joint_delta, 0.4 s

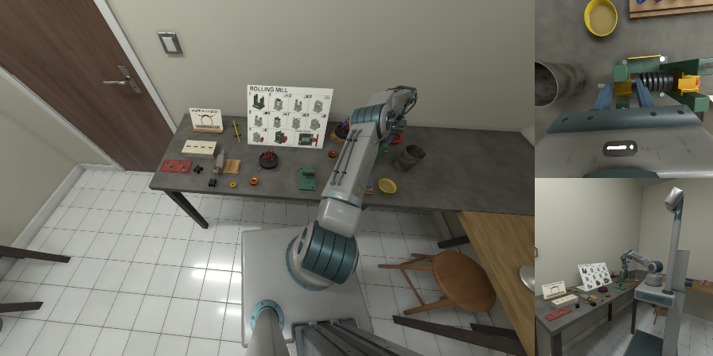R joints 27 72 -38 43 25 86 -41, 536 -441 922, -31 4 -95, 16 99 -1, 41. Torso joints 568. Base. Camera -8 145 1565, 53 -4 -85, -8 -100 0

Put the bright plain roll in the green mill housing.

R500494499503498504499500 B500500500
